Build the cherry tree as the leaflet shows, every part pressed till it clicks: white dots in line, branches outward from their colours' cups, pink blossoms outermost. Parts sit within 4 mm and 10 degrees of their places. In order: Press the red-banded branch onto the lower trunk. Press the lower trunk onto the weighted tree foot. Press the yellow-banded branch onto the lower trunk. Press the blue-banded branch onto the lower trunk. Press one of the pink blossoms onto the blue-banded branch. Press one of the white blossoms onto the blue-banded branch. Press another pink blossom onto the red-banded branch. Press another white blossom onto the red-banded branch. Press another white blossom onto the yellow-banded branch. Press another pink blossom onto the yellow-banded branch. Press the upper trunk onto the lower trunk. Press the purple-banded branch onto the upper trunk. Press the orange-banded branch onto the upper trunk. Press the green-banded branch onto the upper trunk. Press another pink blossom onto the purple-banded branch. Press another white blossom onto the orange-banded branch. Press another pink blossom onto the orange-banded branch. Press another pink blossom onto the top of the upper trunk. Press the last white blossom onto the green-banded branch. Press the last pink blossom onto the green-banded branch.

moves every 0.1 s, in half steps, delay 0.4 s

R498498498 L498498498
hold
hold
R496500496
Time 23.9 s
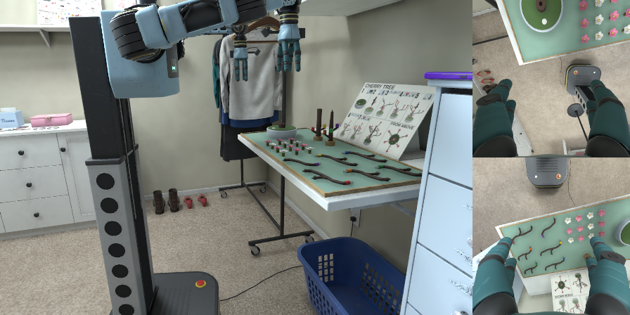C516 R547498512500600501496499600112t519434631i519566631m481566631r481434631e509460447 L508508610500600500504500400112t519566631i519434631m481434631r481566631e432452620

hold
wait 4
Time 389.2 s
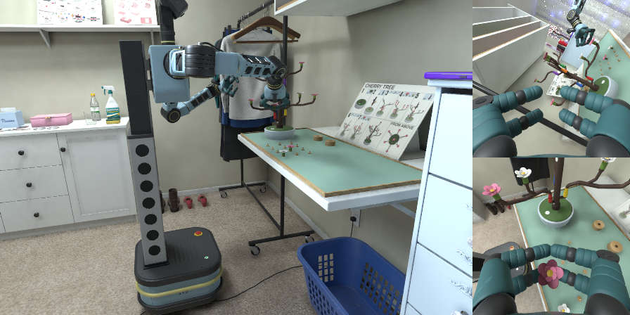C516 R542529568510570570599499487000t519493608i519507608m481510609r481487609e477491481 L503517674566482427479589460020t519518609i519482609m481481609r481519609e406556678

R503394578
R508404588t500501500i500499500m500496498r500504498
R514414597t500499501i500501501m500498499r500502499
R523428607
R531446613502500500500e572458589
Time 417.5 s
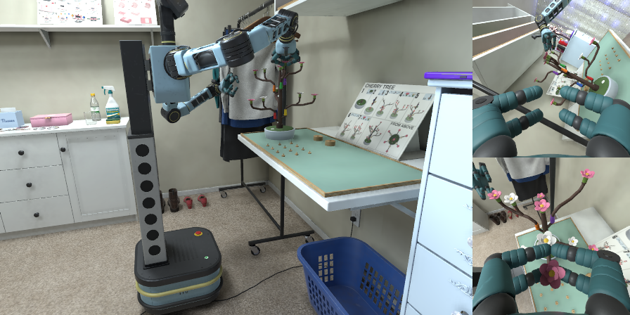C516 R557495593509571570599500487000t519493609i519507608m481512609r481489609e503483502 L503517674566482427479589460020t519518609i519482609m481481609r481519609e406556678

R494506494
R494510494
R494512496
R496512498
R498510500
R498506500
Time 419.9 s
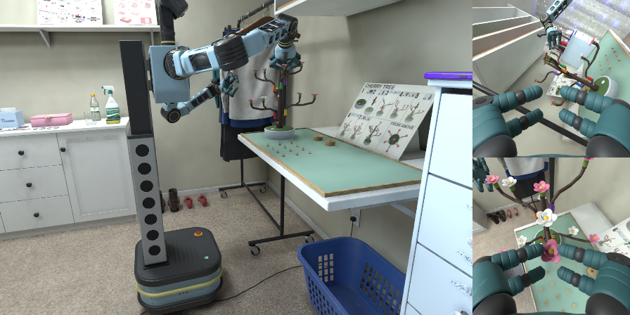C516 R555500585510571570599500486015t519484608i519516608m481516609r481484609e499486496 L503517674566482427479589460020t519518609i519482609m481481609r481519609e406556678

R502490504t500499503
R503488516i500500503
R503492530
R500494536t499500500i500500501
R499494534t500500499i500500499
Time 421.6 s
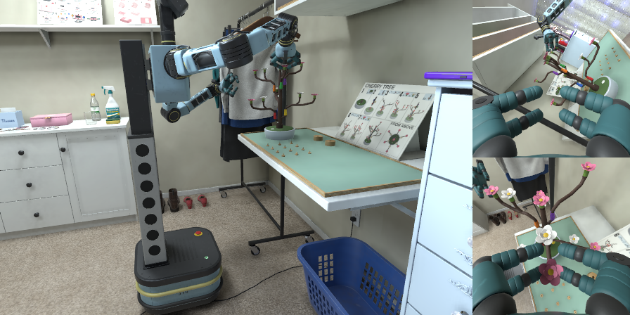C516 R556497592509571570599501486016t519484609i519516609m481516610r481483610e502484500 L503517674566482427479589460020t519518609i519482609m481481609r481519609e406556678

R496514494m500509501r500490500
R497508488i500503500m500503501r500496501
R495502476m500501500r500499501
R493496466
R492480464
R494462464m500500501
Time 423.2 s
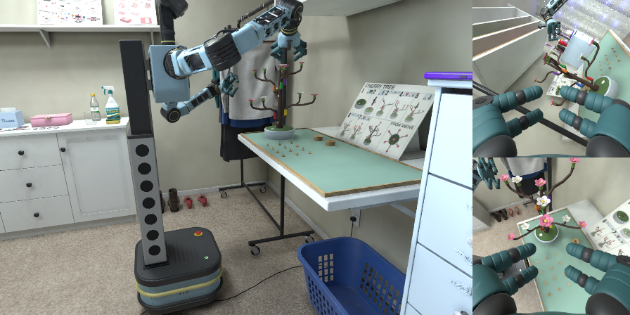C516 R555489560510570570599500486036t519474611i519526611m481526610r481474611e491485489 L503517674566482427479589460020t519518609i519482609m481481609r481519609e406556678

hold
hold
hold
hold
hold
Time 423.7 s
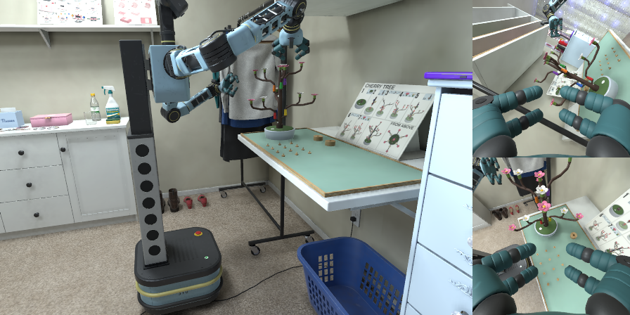C516 R555489554509571570599501486036t519474611i519526611m481526610r481474611e489486488 L503517674566482427479589460020t519518609i519482609m481481609r481519609e406556678

hold
hold
hold
hold
hold
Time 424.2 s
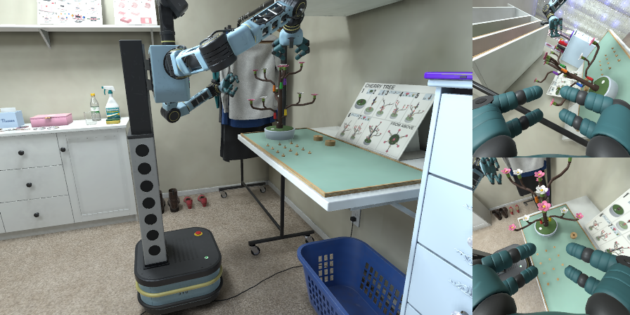C516 R555489554509571570599501486036t519474611i519526611m481526610r481474611e489486488 L503517674566482427479589460020t519518609i519482609m481481609r481519609e406556678

hold
hold
hold
hold
hold
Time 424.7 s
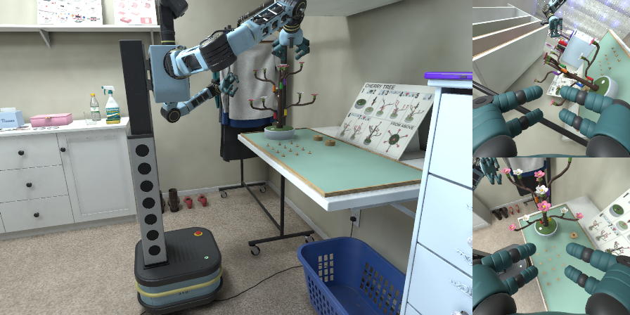C516 R555489554509571570599501486036t519474611i519526611m481526610r481474611e489486488 L503517674566482427479589460020t519518609i519482609m481481609r481519609e406556678

done
